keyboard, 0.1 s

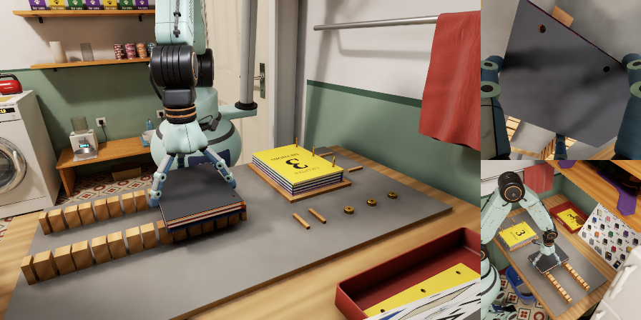R -124 296 552, -1 100 2, 40 2 -92, 142, tips 0 -89 143, 82 46 140, -83 47 139. Base. Camera 363, -2 40 92, 100 4 0

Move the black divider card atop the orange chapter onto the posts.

> index -1 0 0
